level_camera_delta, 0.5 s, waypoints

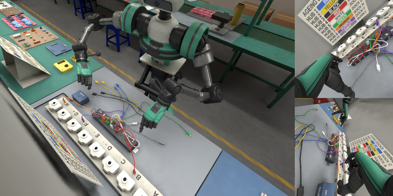R -311 655 660, -14 93 -35, 53 -23 -82, 39, tips 14 10 114, 15 83 115, 6 44 75, -10 40 66, -21 39 60. L 49 654 422, 1 100 0, 72 0 69, 71, tips 15 12 123, 15 -105 124, 6 -43 74, -10 -40 66, -21 -39 60. Base. Camera 796, 4 74 67, 100 -6 0

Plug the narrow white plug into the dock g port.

R497502506517558481501t501500500i500500500m500500501r500500500l501500500 L500500500500498500499i500500500m500500500r500500500l499500501 B500500500
